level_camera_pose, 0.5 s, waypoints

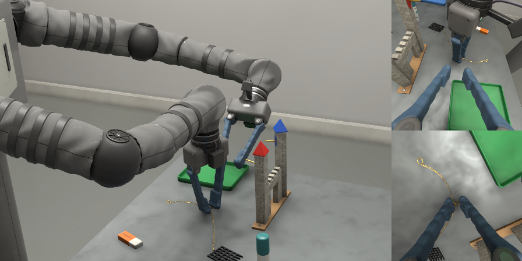R -19 793 1298, 0 100 0, 78 0 62, 13. L 37 726 1388, -39 58 -71, -88 0 48, 27. Camera 806, -3 42 91, 100 6 0
R495698575500600500578500562013 L509681597461558429412500548027

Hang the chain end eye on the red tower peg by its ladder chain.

R495699575500600500578500562000
